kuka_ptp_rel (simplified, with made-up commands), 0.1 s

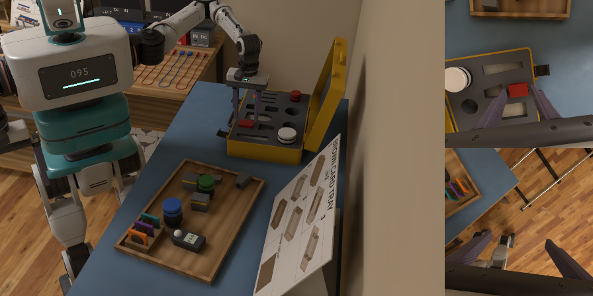R joints 118 57 -97 118 -69 97 -118, 372 -236 219, 0 0 -100, 0 -100 0, 128. L joints 74 122 -78 127 96 -83 -36, 209 503 102, 0 0 -100, -68 -74 0, 58. Torso joints 373. Base. Camera 1299 -187 934, -70 38 -60, 48 88 0

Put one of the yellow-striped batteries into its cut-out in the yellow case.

R: PTP_REL {A1 0.11, A2 0.02, A3 0.07, A4 0.01, A5 0.11, A6 0.10, A7 0.02}
L: PTP_REL {A1 0.52, A2 -4.06, A3 2.05, A4 1.15, A5 0.21, A6 -2.18, A7 5.28}
SET_torso({t1 -0.8})
